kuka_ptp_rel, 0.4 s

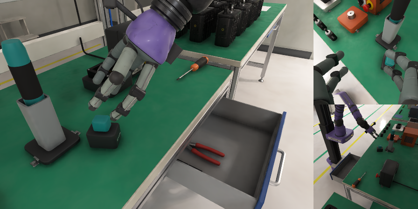R joints 19 20 -2 112 59 51 -15, 571 -17 984, 42 54 -73, 71 -69 -11, 79, tips 18 -49 147, 18 46 147, -18 46 147, -18 -46 147. Torso joints 477. Camera 336 176 1166, 47 -67 -58, -83 -56 -3

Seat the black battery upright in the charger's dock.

PTP_REL {A1 -2.98, A2 6.45, A3 -0.63, A4 -0.79, A5 4.60, A6 -16.07, A7 2.45}
GRIP(59.1)
SET_thumb({thumb_x 0.0, thumb_y 2.4, thumb_z 0.2})
SET_index({index_x 0.0, index_y -1.3, index_z -0.1})
SET_middle({middle_x 0.0, middle_y -1.3, middle_z -0.1})
SET_ring({ring_x 0.0, ring_y 1.3, ring_z -0.1})
